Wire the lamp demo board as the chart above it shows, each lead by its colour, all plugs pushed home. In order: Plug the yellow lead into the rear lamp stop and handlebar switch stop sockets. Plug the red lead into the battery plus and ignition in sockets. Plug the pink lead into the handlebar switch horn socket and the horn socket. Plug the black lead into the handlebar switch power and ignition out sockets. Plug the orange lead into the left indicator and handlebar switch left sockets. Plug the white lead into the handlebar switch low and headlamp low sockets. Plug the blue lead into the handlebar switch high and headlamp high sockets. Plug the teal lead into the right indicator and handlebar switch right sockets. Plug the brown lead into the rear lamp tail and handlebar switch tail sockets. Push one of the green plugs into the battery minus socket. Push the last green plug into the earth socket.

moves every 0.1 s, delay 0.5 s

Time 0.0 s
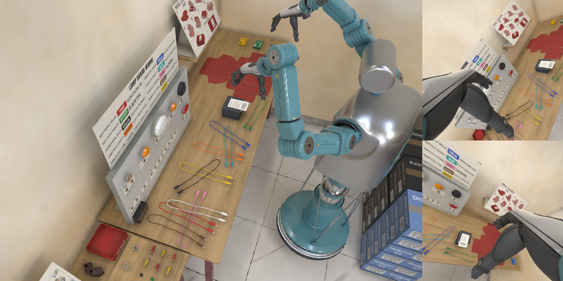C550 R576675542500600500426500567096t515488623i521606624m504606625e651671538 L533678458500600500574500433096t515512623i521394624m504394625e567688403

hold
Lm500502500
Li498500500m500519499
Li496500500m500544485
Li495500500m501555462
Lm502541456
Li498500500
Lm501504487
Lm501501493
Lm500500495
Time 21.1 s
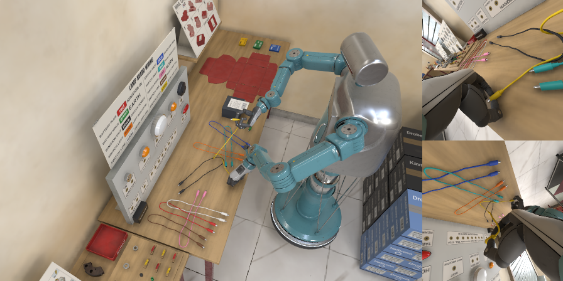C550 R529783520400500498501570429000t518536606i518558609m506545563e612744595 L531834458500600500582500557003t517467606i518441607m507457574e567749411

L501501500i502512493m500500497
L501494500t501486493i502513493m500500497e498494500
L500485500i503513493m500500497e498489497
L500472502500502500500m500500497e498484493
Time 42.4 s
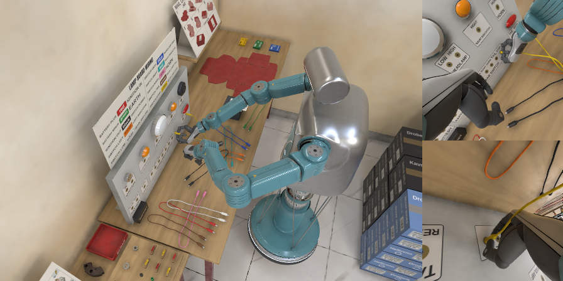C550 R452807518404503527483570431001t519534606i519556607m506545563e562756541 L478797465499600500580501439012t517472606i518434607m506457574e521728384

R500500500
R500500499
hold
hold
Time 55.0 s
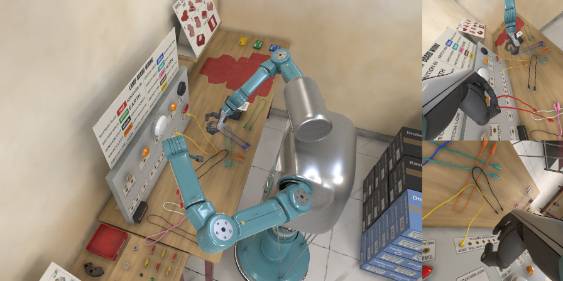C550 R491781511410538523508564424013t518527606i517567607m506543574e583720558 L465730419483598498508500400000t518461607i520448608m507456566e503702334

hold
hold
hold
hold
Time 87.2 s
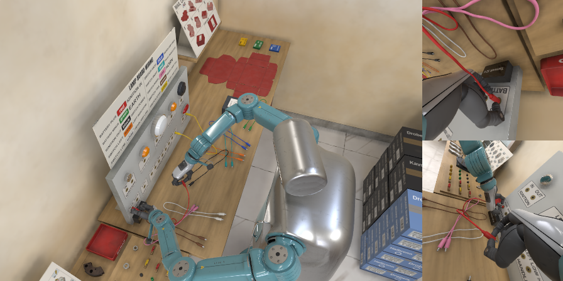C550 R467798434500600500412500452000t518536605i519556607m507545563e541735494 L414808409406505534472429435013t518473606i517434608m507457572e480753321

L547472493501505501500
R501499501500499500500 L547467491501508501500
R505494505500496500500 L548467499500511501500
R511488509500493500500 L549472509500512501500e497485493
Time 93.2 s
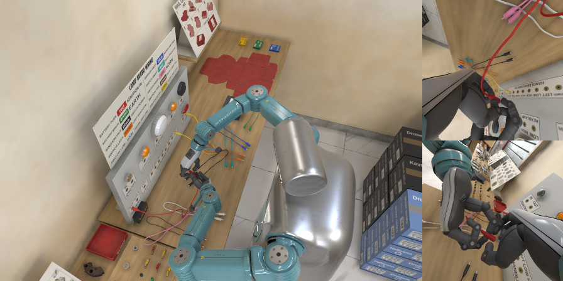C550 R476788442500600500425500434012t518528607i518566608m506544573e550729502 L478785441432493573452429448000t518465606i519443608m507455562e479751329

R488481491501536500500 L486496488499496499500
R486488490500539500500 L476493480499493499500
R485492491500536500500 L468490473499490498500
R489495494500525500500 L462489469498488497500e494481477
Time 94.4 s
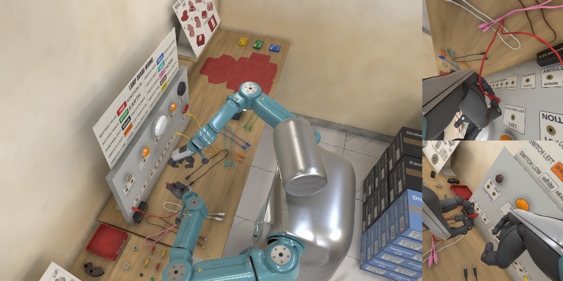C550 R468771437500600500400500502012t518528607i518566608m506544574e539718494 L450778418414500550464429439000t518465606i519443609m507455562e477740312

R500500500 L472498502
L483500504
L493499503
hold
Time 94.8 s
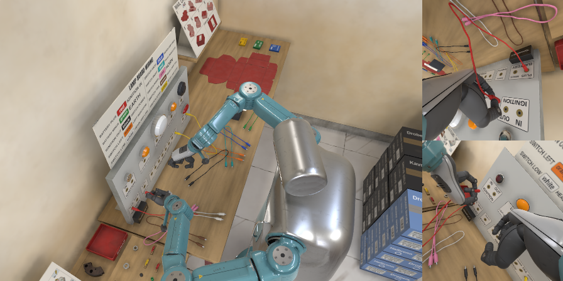C550 R468771437500600500400500502012t518528607i518566608m506544574e539718494 L430773407407505535472429435000t518465606i519443609m507455562e476733308

hold
hold
hold
hold
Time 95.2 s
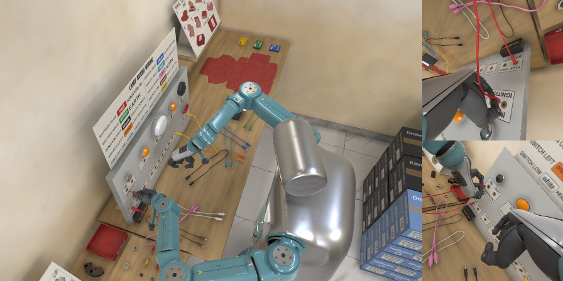C550 R468771437500600500400500502012t518528607i518566608m506544574e539718494 L422773408406505534473430434000t518465606i519443609m507455562e476732311

hold
L499501500
L496501501500502500500
L493501502500503501500
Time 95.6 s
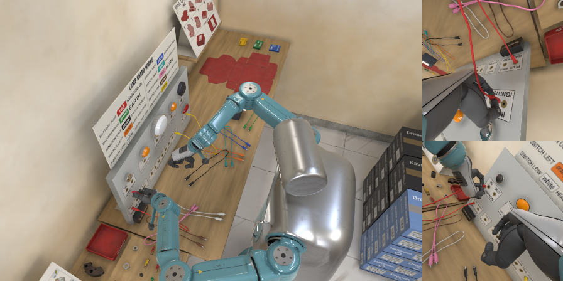C550 R468771437500600500400500502012t518528607i518566608m506544574e539718494 L422773408406505534473430434000t518465606i519443609m507455562e476732311

L493501503500503501500
L494501503
L495500502
L495501502i505520484
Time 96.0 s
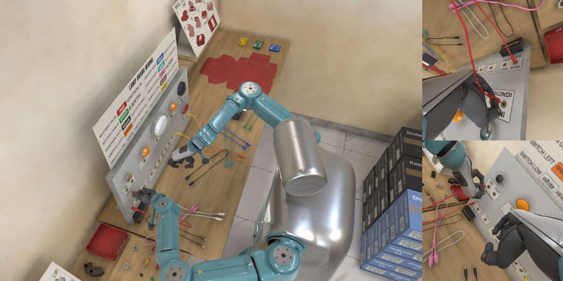C550 R468771437500600500400500502012t518528607i518566608m506544574e539718494 L421773408406505535472430435000t518465606i519443609m507455562e476732311

L495501501
L495500501
L495500501
L494501501
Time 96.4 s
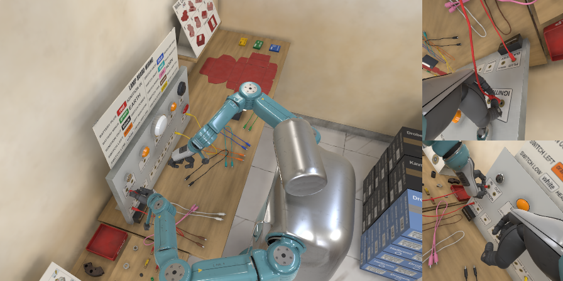C550 R468771437500600500400500502012t518528607i518566608m506544574e539718494 L418773410407504537471429435000t518465606i519443609m507455562e475731312

L492501501
L491501501
L491500502
L490500502i504519486
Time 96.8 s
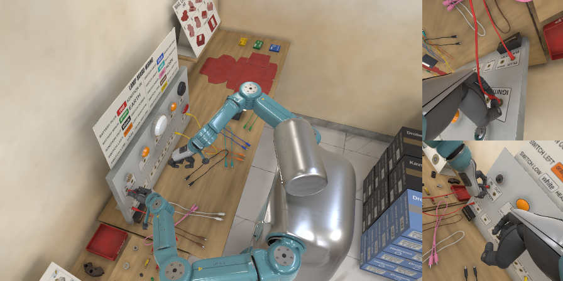C550 R468771437500600500400500502012t518528607i518566608m506544574e539718494 L417773410407504537471429435001t518465606i518444608m507455562e475731313

L489500502
L488500502
Lt503481488i504518488
L491501500
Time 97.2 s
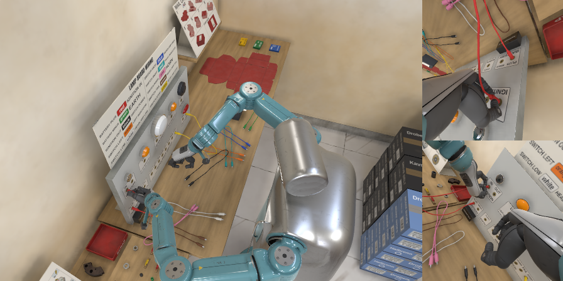C550 R469771437500600500400500502012t518528607i518566608m506544574e539718494 L416773410407504538471429435001t517466606i519444607m507455562e475731314

hold
hold
hold
hold
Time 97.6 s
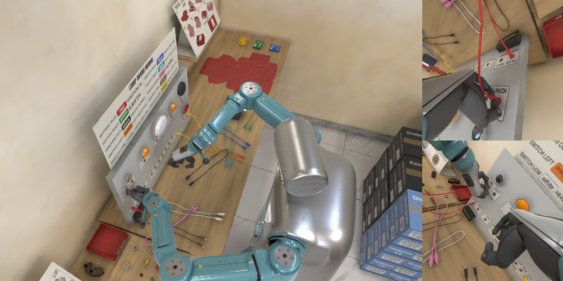C550 R469771437500600500400500502012t518528607i518566608m506544574e539718494 L415773411407504538471430435001t517466606i519444607m507455562e475731315

hold
hold
L495501500
L498501499
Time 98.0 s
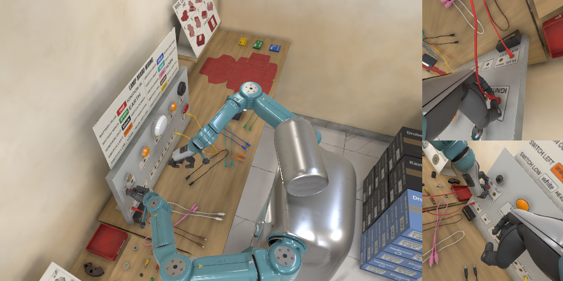C550 R469771437500600500400500502012t518528607i518566608m506544574e539718494 L415773411407504538471429435001t517466606i519444607m507455562e475730315

L499501499
L500501500
L500501500
hold
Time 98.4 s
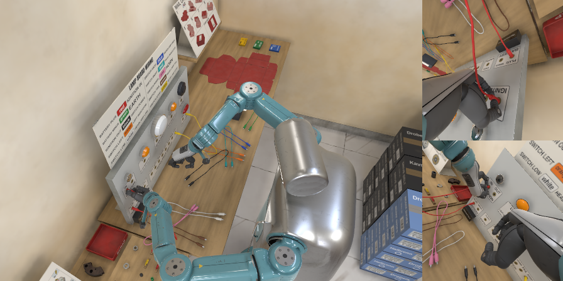C550 R468771437500600500400500502012t518528607i518566608m506544574e539718494 L415773411407504538471429436001t517466606i519444607m507455562e475731315

hold
R503514497500504499500 L501501500t501490495i502510495
R507530494500509498500 Lt500500499i500501500
R511544490500514496500e487518489 Lt500501500i500499500
R514553488499518495500e484524484 L502500500t500502500i500498500
R515559487499520494500e484531482 L512496500t500502500i500498499
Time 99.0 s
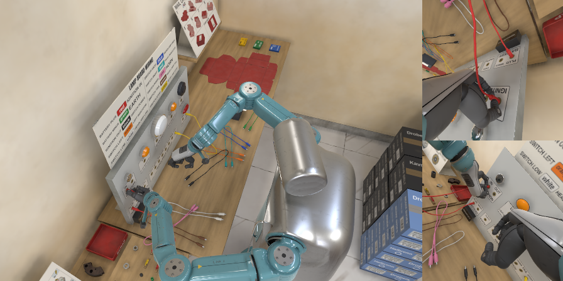C550 R468771437500600500400500502012t518528607i518566608m506544574e539718494 L415773411407504537471429435001t517466606i519444608m507455562e475731315

R515560488498520494500e486535480 L524493498t500503499i499497499
R515556488498520495500e489535480 L534492491t500508499i499491499m500501504e502497482
R514550488498519496500e492533480 L539494480500500499500t500505500i499492500m500502507
R511540491498515496500e496527484 L534501466499500495500t500502500m500501509
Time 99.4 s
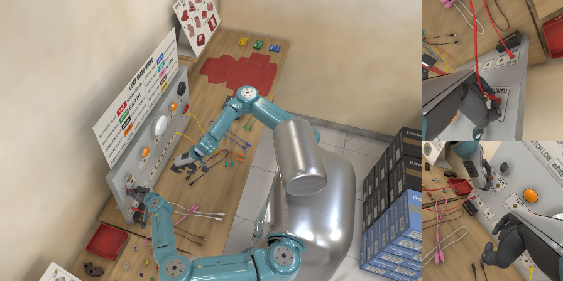C550 R472785434505600499402505518012t518528607i518566608m506544574e534726489 L416773411407504537471429435003t517467607i518443608m507455562e475731314

R507528494499510498500e498519489 L525509455498501491500
R504515496499505499500 L519515449497501488500m499499505
L515516448497501487500
L513514452496501487500m500500502
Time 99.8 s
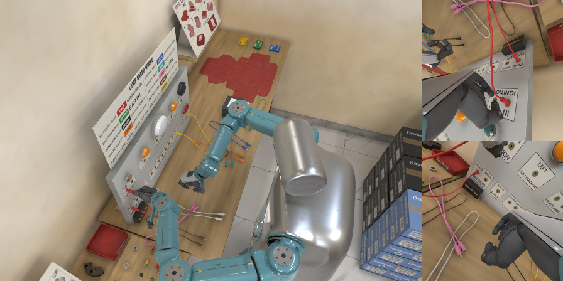C550 R479810428512599494412514546012t518528607i518566608m506544574e530741481 L427771408407504537471429435011t517473606i518437607m507456565e476730307

L511513458494501488500
L508510468494501490500
L506507477496501492500
L503504488498500495500
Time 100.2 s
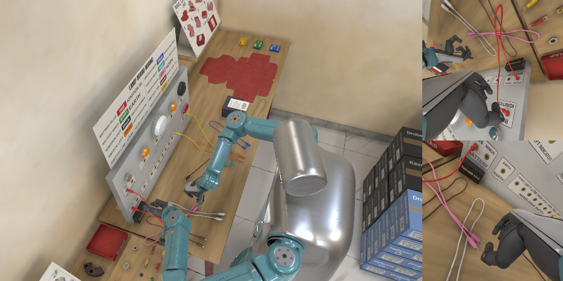C550 R481820426514598490419517557012t518528607i518566608m506544574e529746478 L438775389409518538460432438013t517473606i517434607m506457573e483726288

L500501496
hold
hold
Ri502494502
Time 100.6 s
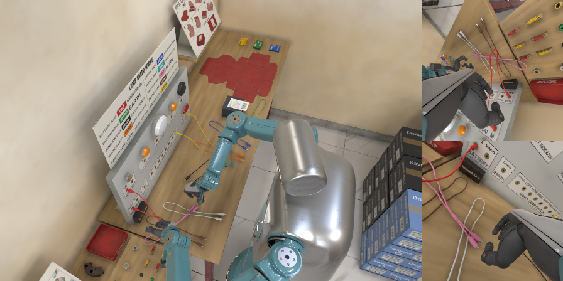C550 R481820426514598490419517556012t518528607i518566608m506544574e529746478 L443781373414535538449435444013t517473606i517433608m506457574e489720278

hold
Ri502494502
Ri502499503
Ri501501503
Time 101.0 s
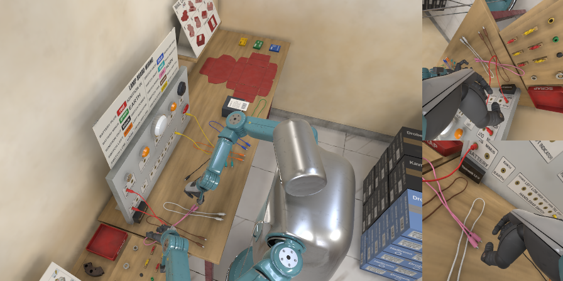C550 R481820426514598490419517556012t518528607i518566608m506544574e529746478 L443782371415538537447436444013t517473606i517433608m506457574e489719278

Ri501502503
Ri500503503
Ri500503503
Ri500503503
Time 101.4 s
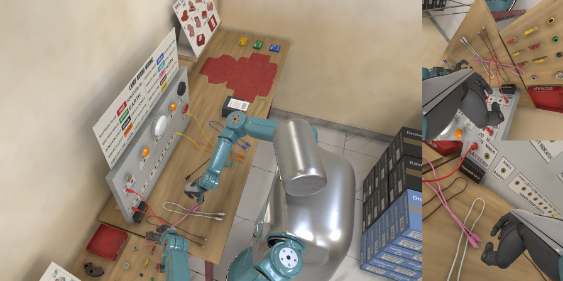C550 R481820426514598490419517556009t518528607i520560610m506544574e529746478 L443782371415538537447436444013t517473606i517433608m506457574e489719278

Ri500503503
Ri500503503
Ri500503503
Ri500503503
Ri500503503
Ri500504502
Ri500505502
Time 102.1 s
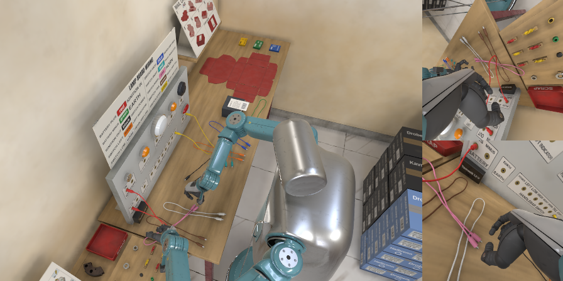C550 R481820426514598490419517556014t518528607i521569620m506544574e529746478 L443782371415538537447436444013t517473606i517433608m506457574e489719278

Ri500505502
Ri500504502
R501501500i500504502
R506503497501500502500i500504502
R513505494502500503500i500503501
R516506492503500504500
R515507492504500506500
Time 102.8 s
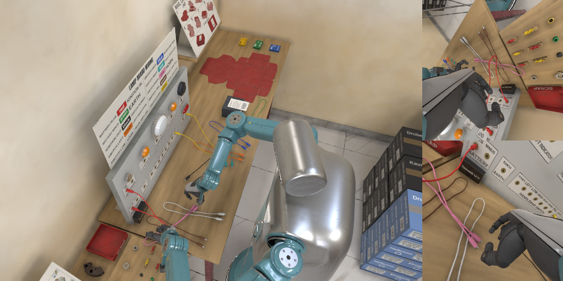C550 R481820426514598490419517556017t518528607i521576624m506544574e529746478 L443782371415538537447436444013t517473606i517433608m506457574e489719278

R513511494505500506500
R509514496504500506500
R505516498503500505500
R501515499503500504500e499507492
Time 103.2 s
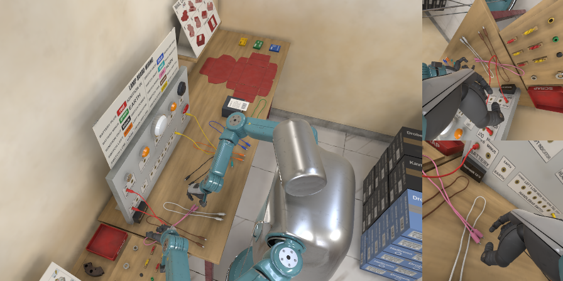C550 R486822424510599493419513557019t518528607i521580625m506544574e530749477 L443782371415538537447436444013t517473606i517433608m506457574e489719278

R500510500
hold
Ri500502501
Ri500503501
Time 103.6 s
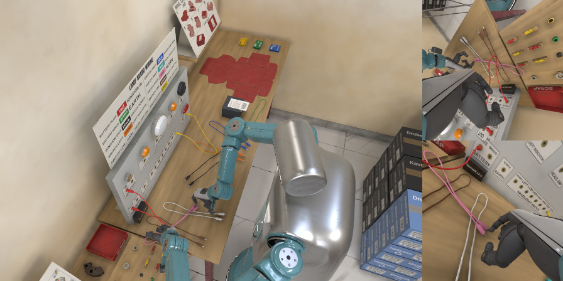C550 R489828422501600498418502557019t518528607i521580625m506544574e530754474 L443782371415538537447436444013t517473606i517433608m506457574e489719278

R502502499i501504501
R506503496i501505500
R510504492i501505500
R512504488i501501499
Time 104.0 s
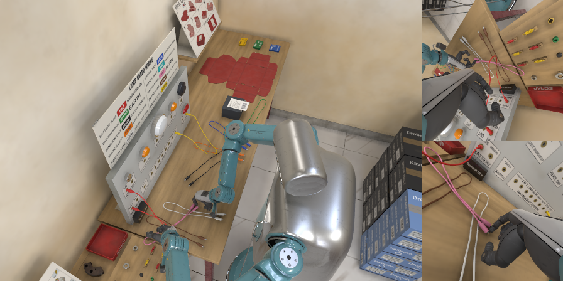C550 R489829422499600500418499557019t518528607i521579625m506544574e530754473 L443782371415538537447436444013t517473606i517433608m506457574e489719278

R512503485i501493499
R508499486i500491500
R503494488i500492500
R500487493
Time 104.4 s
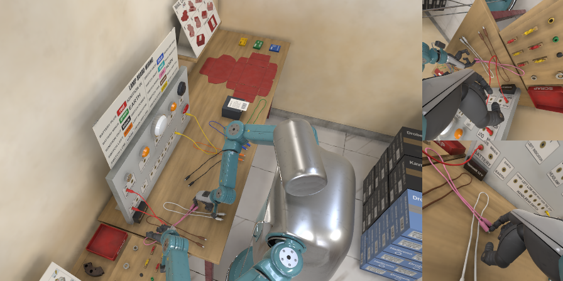C550 R491830421498600501418498557022t518528607i521587626m506544574e530755472 L443782371415538537447436444013t517473606i517433608m506457574e489719278

R499483498e495489501
R499482500
R500483500
R500490500
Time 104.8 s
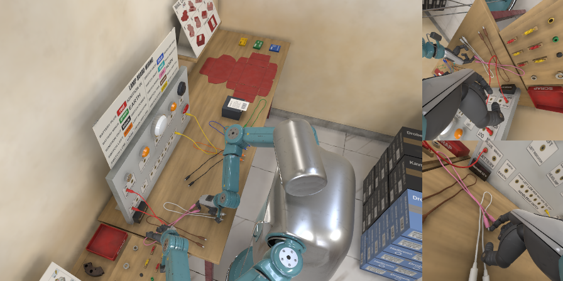C550 R494829415499600500418499557020t518528607i522580625m506544574e529757469 L443782371415538537447436444013t517473606i517433608m506457574e489719278

R500497500
hold
hold
R492500507i497505499
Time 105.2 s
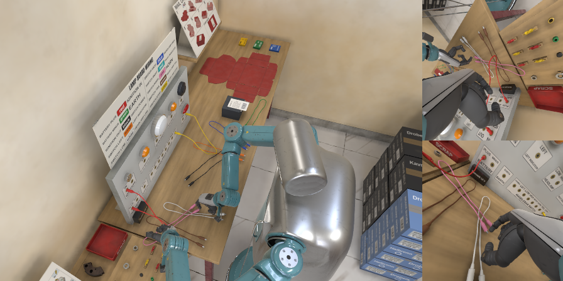C550 R494821415500600500418500557019t518528607i522579625m506544574e527753469 L443782371415538537447436444013t517473606i517433608m506457574e489719278

R483499515i493503488
R476499521i495497483
R475499522i498494486e502488512
R478499519i501492493
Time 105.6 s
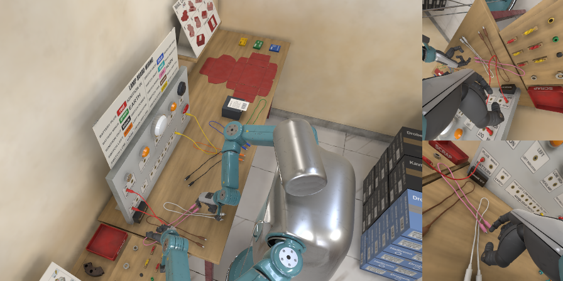C550 R494820415500600500418500557019t518528607i522579625m506544574e527753470 L443782371415538537447436444013t517473606i517433608m506457574e489719278

R483498514i501491499
R491499508t499495500i500494500
Ri500495500
Rt499499499i500498499
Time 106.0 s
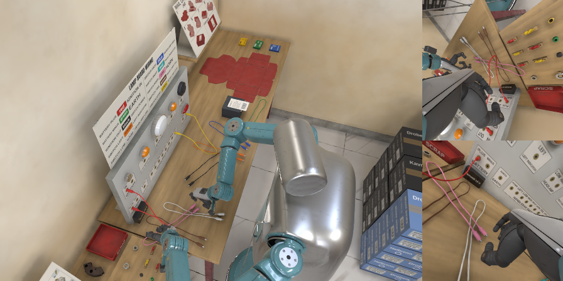C550 R485820422500600500418500557018t518528607i516577609m506544574e528750474 L443782371415538537447436444013t517473606i517433608m506457574e489719278

Rt500507498i501494497m500500498
Rt500504500i500498500m500500501
R500504499500498499500t501503499i501496499m500500499
R498513497498494496500t500497501i500501501m500500501
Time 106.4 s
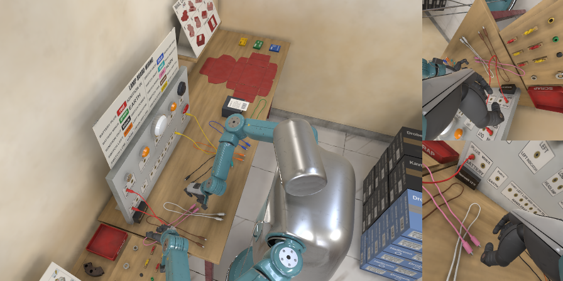C550 R481820426500600500418500557017t517524607i517569608m506544574e528748476 L443782371415538537447436444013t517473606i517433608m506457574e489719278

R496522496495491493500t500499500i500499500
R495526496494488491500t500499501i499502501
R496525497495488491500
R498520499497491494500e500503498
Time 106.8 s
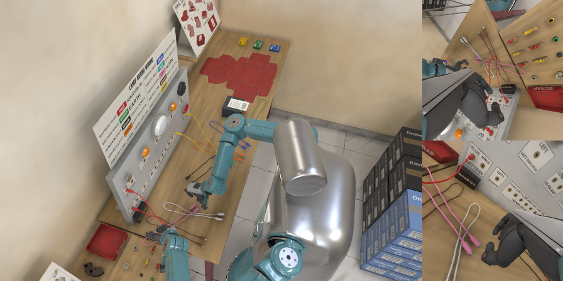C550 R481820426500600500417500556011t517529606i518565607m506543574e528748476 L443782371415538537447436444013t517473606i517433608m506457574e489719278

R500514500e499502498
R500506500499499500500
hold
R501503499
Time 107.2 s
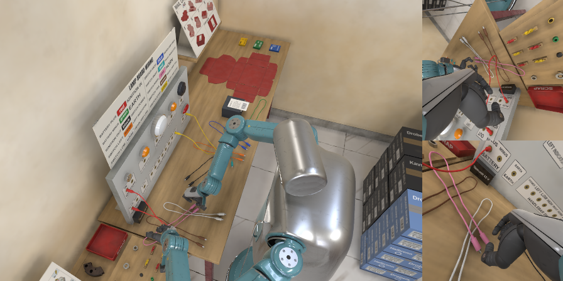C550 R479830424513599494410514542012t517528606i517566608m506544574e529751476 L443782371415538537447436444013t517473606i517433608m506457574e489719278

R501503499500500499500
Ri500502502
hold
Ri499502503
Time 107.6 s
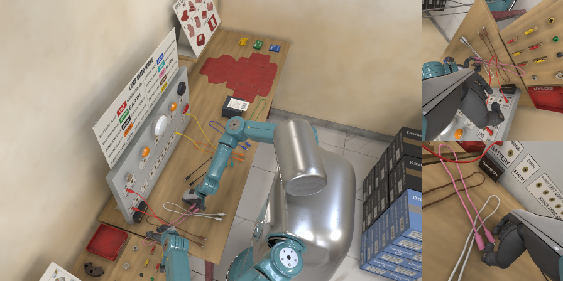C550 R479833425515599493409516538012t517528606i518565606m506544574e529751475 L443782371415538537447436444013t517473606i517433608m506457574e489719278

Rt500505500i500497502
hold
Ri500496501
Rt500503500i500496501
Ri500496501
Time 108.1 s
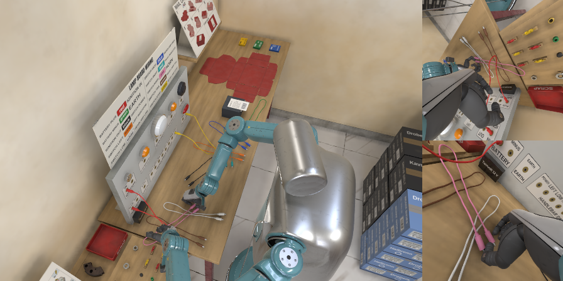C550 R479833425515599494409516539012t517528606i518565606m506544574e529751475 L443782371415538537447436444013t517473606i517433608m506457574e489719278

Rt500502500i500496501
R502503499t500499500i500496501
Rt500500499i500499500
Rt501503497i501498498m500500497
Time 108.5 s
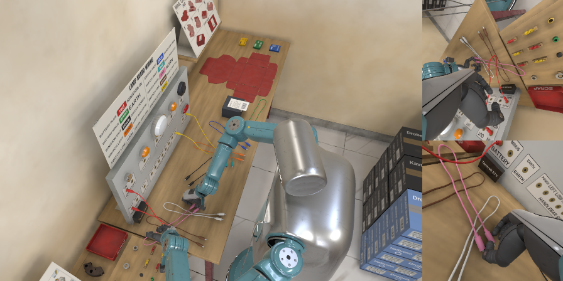C550 R479833425515599494409516539006t517532607i518562607m506544574e529751475 L443782371415538537447436444013t517473606i517433608m506457574e489719278

Rt501507496i501496497
R502499499t501506497m500500497
R502491499t501506498i501495498m500500497
R500480500500498500500i501494498m500500497 L505500505
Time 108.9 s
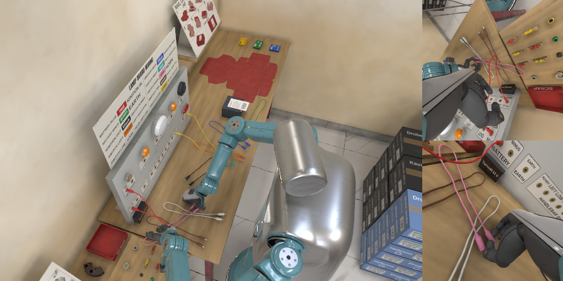C550 R479833424515599493409516538003t517533607i518557608m506544574e529751475 L443782371415538537447436444013t517473606i517433608m506457574e489719278

R499469500500494501500m500500497 L514498516499500500500
R497460500500486502500t501506498m500500497 L524496528500502501500
R495452499501473503500t501507497i501494497m500500497e503464518 L533495538503506505500
R492447496501464505500e505458519 L539495544506511509500
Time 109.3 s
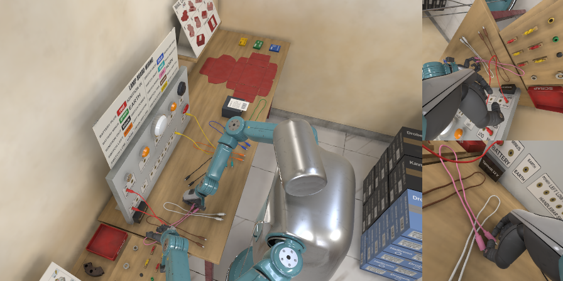C550 R479833424516599493409517538001t518535605i519557606m506544571e529751476 L443782371415538537447436444013t517473606i517433608m506457574e489719278

R487446494500461506500m500500497e507458518 L542494546508515512500
R485451494498461505500 L541494546508518513500
R485457494498460505500 L538495543509519513500
R486464495497464505500m500501499 L533495537509518512500
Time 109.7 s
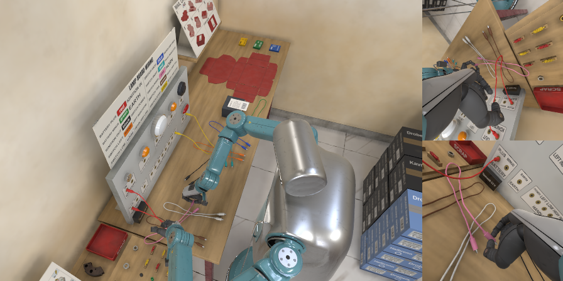C550 R478819424514599496404515523000t518535606i519557607m506544567e530740482 L451780379415536539447435445013t517473606i517433608m506457574e485722284

R489472495497471504500 L526497527507515510500
R492481497498481503500 L516498517505510508500
R496492499499491501500 L507499508
hold
